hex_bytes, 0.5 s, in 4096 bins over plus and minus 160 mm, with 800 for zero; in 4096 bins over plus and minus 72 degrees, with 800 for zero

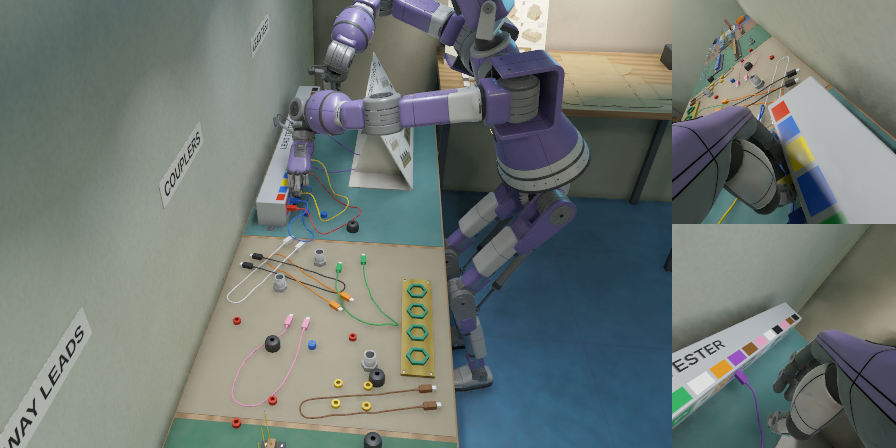R -23 789 1655, 0 100 1, -16 0 99, 20, tips 15 29 125, 24 64 125, 6 64 126, -10 41 66. L -116 909 1359, 0 100 0, 10 0 100, 10, tips 12 -34 124, 22 -59 125, 6 -59 126, -10 -43 56. Base. Camera 966, 0 60 80, 100 1 0

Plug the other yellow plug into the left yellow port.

800800800800800800C8480080080080080080080080080080080080074B807839800800800CFB8058388037FF7C48048017C1806800807814800800800
